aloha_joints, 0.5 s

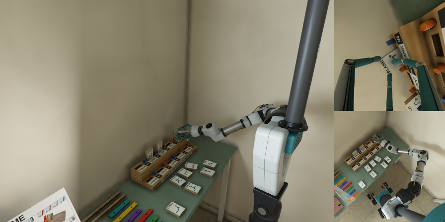R joints 61 61 -96 90 -32 -26 -8, 758 -315 139, 92 12 -38, -33 78 -54, 45, tips 0 -35 199, 12 7 195, -32 19 199. Torso joints 391. Base. Camera -147 762 847, 64 -68 -35, -73 -68 0
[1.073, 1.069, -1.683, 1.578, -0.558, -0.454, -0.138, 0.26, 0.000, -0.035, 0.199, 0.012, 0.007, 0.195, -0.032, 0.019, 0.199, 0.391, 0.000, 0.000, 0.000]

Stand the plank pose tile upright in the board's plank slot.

[1.115, 1.082, -1.714, 1.570, -0.439, -0.367, -0.142, 0.17, 0.000, -0.022, 0.197, 0.012, 0.007, 0.195, -0.017, 0.001, 0.194, 0.391, 0.000, 0.000, 0.000]
